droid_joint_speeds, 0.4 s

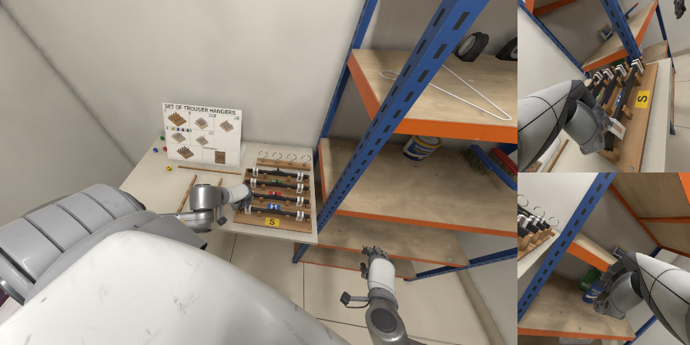R joints 42 54 -115 118 -44 -85 127, 447 -187 922, 49 5 -87, 87 7 49, 26, tips 15 30 134, 25 71 135, 6 72 136, -11 72 131. L joints -19 55 -34 133 -2 -42 43, 389 278 939, 17 -6 -98, -92 34 -18, 0, tips 22 -48 87, 19 -51 134, 7 -47 80, -10 -43 71. Torso joints 900. Base. Head 33 51. Camera 116 42 1593, 53 34 -78, 55 -84 0

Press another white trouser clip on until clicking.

[0.01, 0.00, 0.00, 0.00, 0.01, 0.01, 0.00, 0.75, 0.000, 0.000, 0.000, 0.000, 0.000, 0.000, 0.000, 0.000, 0.000, 0.000, 0.000, 0.000, 0.00, -0.08, -0.03, -0.14, -0.04, 0.09, -0.03, 1.00, 0.000, 0.000, 0.000, 0.000, 0.000, 0.000, 0.000, 0.000, 0.000, 0.000, 0.000, 0.000, -0.001, 0.000, 0.000, 0.000, 0.00, 0.00]
